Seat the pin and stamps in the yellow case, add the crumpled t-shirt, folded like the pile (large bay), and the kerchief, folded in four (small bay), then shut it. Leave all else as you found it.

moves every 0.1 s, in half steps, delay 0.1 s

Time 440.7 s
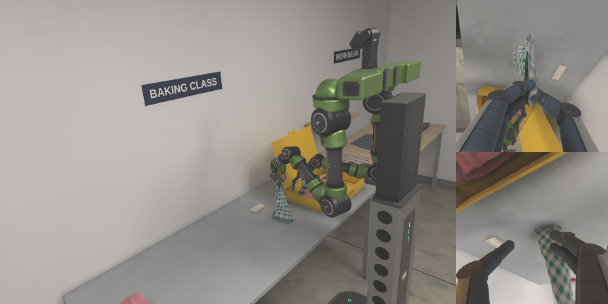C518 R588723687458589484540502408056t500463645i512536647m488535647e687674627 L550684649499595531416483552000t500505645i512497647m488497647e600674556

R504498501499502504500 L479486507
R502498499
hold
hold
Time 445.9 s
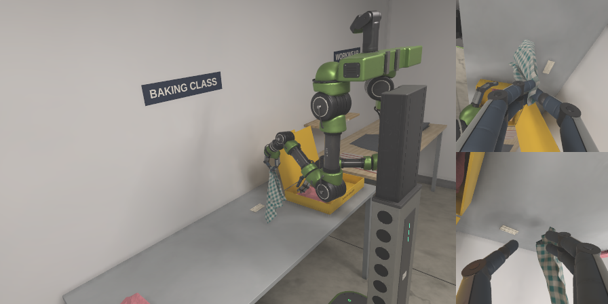C518 R588710667439578507493504400044t500469645i512530647m488530647e704655627 L545665651498595531416481552000t500505645i512497647m488497647e598658559

R488510445499536515500
R479510448501534515500
R472512451501532515500
R468510452502532516500
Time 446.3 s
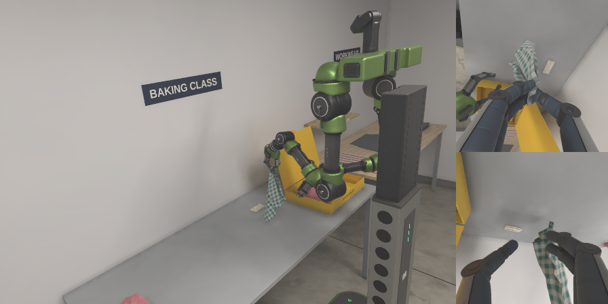C518 R585712659435573522472504404045t500469645i512530647m488530647e700656633 L546665650498595531416481552000t500505645i512497647m488497647e598658559

R468512452502532516500
R470512451502532516500
R470512451503532514500
R471510455503532514500
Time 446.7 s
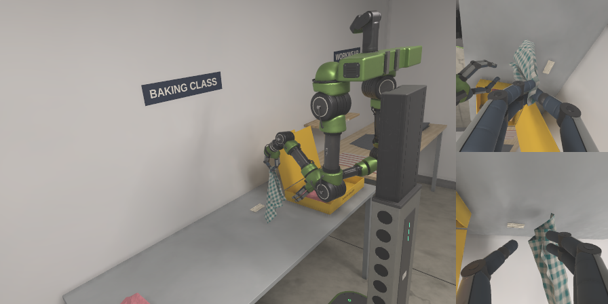C518 R580714652433566534456501410045t500469645i512530647m488530647e692657635 L545665651498595531416481552000t500505645i512497647m488497647e598658559

R480506469502522510500
hold
hold
hold
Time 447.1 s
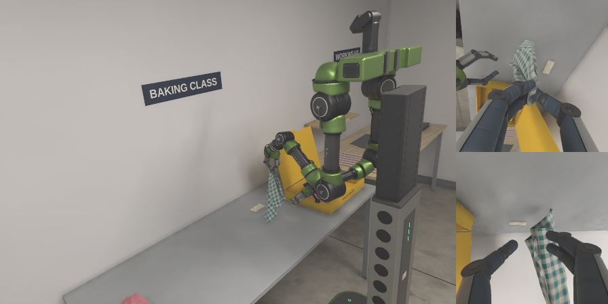C518 R576715647434562543445500417045t500469645i512530647m488530647e683658633 L545665650498595531416481552000t500505645i512497647m488497647e598658559

hold
hold
hold
R491500503t500505500i500495500m500495500
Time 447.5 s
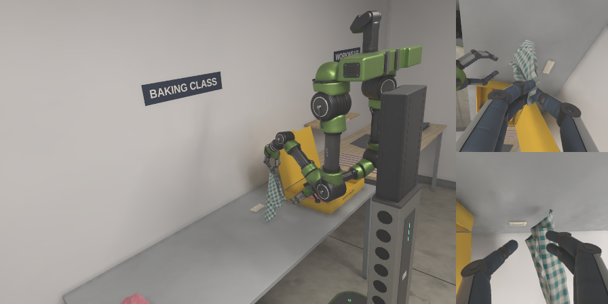C518 R576715647434562543445500416045t500469645i512530647m488530647e683658633 L546665650498595531416481552000t500505645i512497647m488497647e598658559

R481502511
R474504516t500505500i500495500m500495500
R473504518t500503499m500497499
R473504518t500508497i500493498m500493498
